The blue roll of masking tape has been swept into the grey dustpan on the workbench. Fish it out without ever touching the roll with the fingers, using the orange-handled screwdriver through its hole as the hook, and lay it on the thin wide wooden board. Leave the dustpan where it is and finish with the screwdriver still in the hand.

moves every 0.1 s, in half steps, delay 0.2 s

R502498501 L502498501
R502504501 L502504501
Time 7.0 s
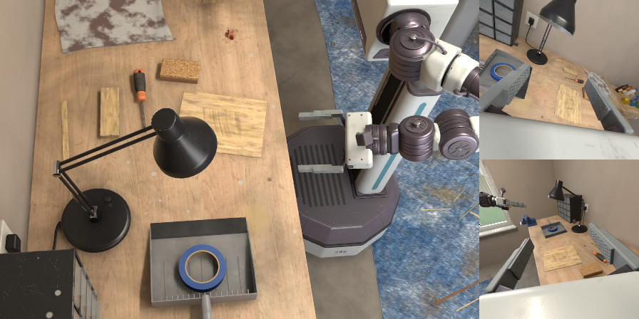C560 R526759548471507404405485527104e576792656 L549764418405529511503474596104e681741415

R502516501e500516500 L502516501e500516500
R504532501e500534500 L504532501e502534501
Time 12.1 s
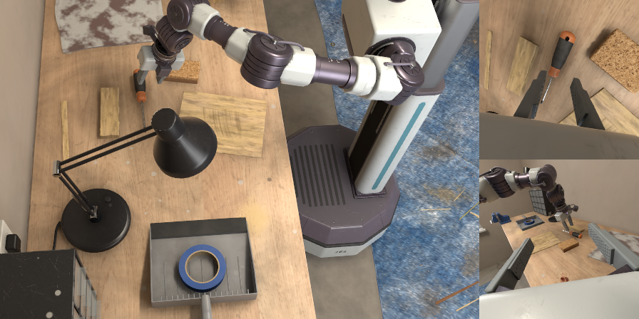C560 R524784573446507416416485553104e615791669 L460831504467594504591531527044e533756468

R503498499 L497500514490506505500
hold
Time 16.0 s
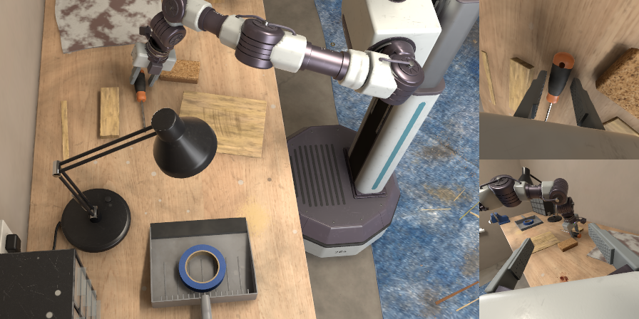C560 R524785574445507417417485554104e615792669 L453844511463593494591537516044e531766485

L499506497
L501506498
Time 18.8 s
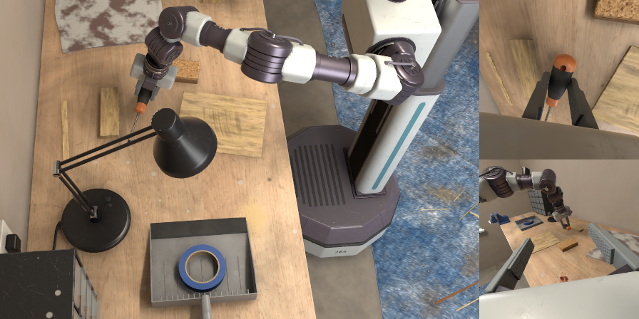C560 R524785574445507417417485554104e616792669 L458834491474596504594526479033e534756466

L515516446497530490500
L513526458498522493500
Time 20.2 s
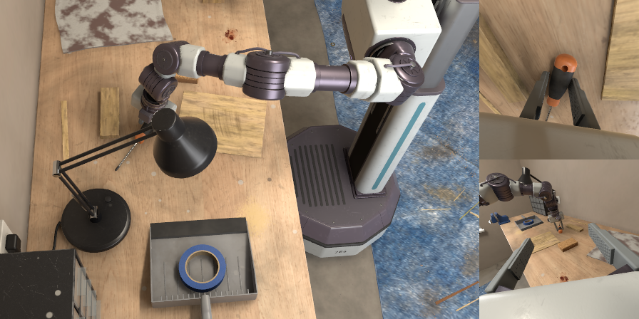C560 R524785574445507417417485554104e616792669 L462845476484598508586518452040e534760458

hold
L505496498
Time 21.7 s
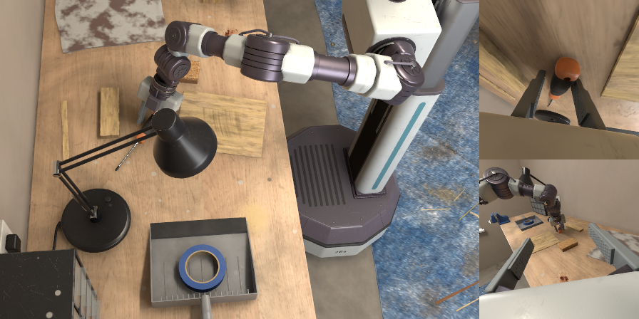C560 R524785574445507417417485554104e615792669 L461846474470592473587514452048e533757468

L503500499500500500460
L501500498500500500460
L501498498500500500462
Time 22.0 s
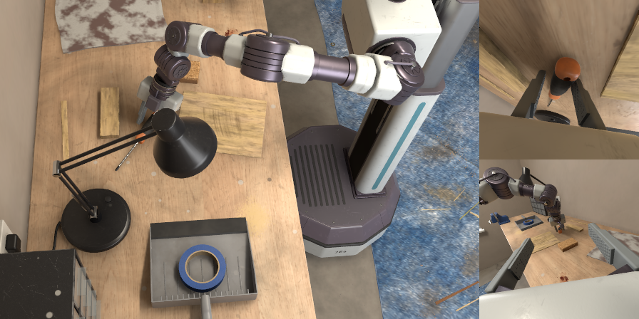C560 R524785574445507417417485554104e615792669 L461846474470592473587514452046e533758468

hold
hold
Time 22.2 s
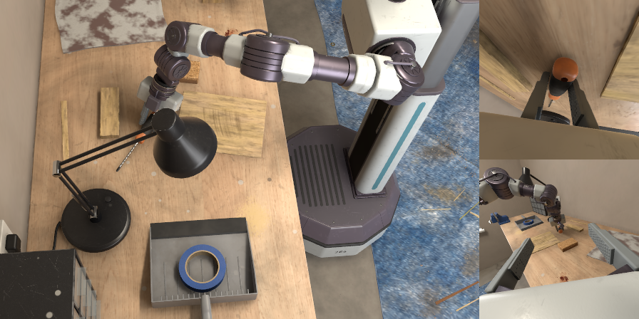C560 R524785574445507417417485554104e616792669 L461846474470592473587514452032e533758468

hold
hold
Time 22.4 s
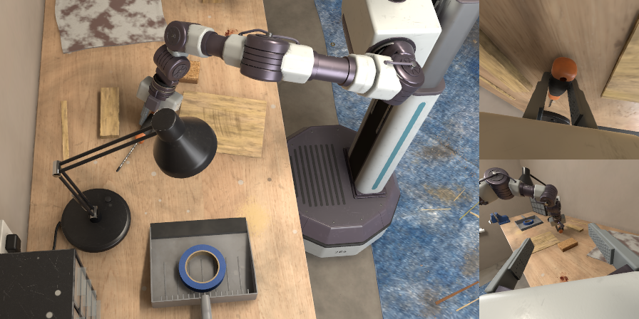C560 R524785574445507417417485554104e616792669 L461846474471592473587514452032e533758468

hold
hold
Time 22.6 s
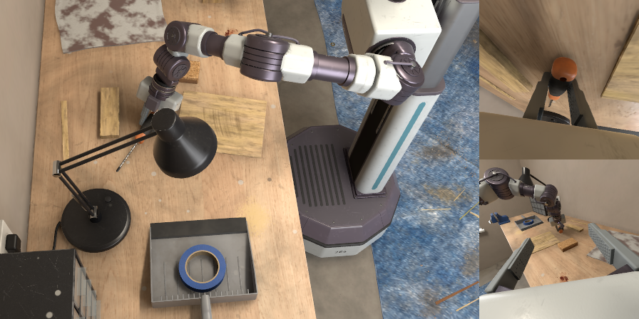C560 R524785574445507417417485554104e616792669 L461846474471592473587514452031e533758468

L505474498
L508452494502498501500
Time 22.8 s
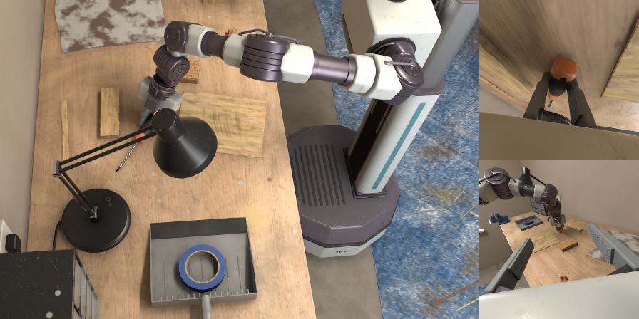C560 R524785574445507417417485554104e616792669 L461846474471592473587514452031e533758468

L524440485507492505500
L544446471514484509500
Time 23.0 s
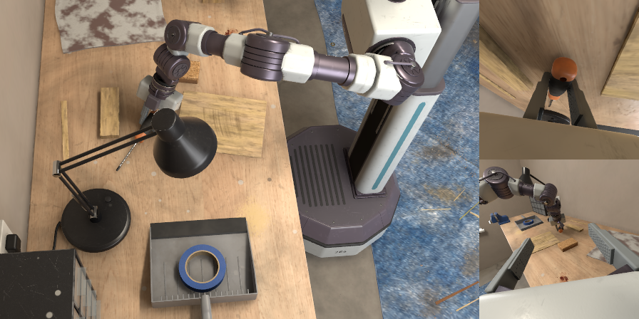C560 R524785574445507417417485554104e616792669 L461844474470592473587514452031e533757468

L561456460520478516500
L569464455524476517500
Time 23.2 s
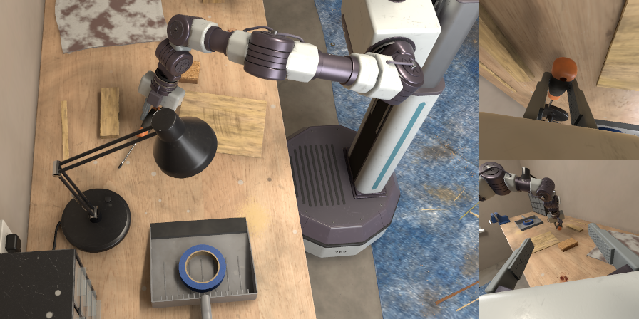C560 R524785574445507417417486554104e616792669 L463838473470592475588517455031e535753465

L571470455526474518500
L570468459526474516500
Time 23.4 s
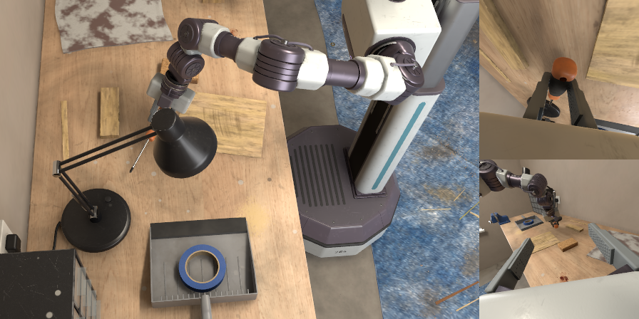C560 R524785574445507417417485554104e616792669 L469834469466592479590525463031e539748455

L566468464524472515500
L564466464524472517500
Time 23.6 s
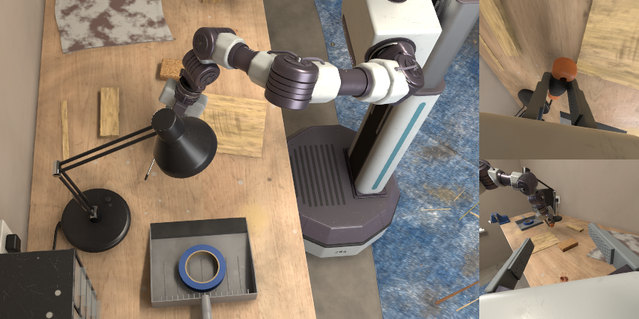C560 R524784574445507417417485554104e616792669 L476831464462591484591533474031e545745442

L562466465524472517500
L560466464526474518500
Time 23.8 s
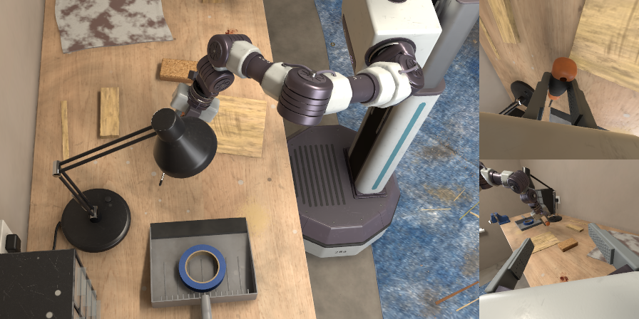C560 R524784574445507417417485554104e616792669 L482828461459590487591540485031e551744432

L555466465526474518500
L553466466524474517500
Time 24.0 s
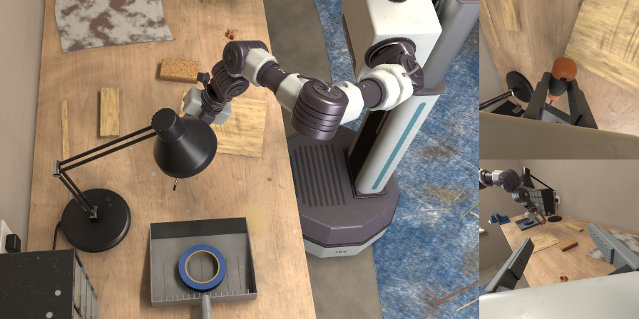C560 R524785574445507417417485554104e616792669 L488824458454588491589546497031e558744424

L550466467524474515500
L546464466524472515500
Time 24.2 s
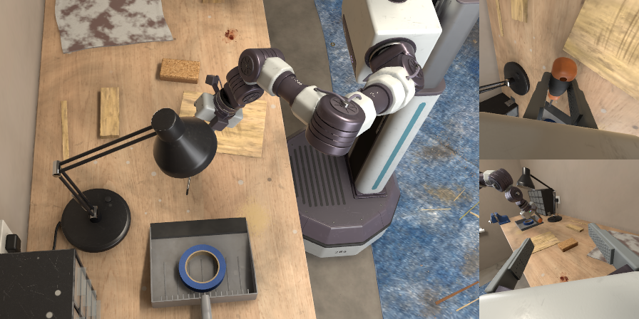C560 R524784574445507417417485554104e616792669 L495820454448585495584552512031e568745413

L542468466524474517500
L538468465524474517500
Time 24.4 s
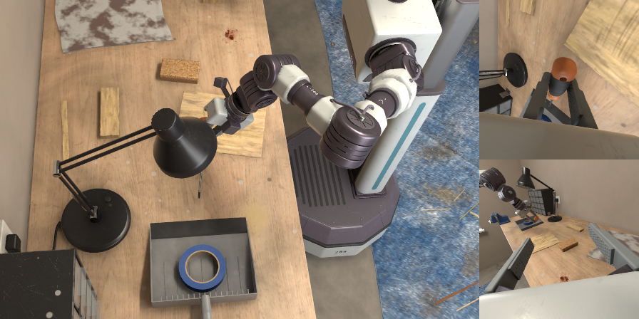C560 R524784574445507417417485554104e615792669 L498818451445583497581554522031e572745410

L534468463524474517500
L531468460524472517500
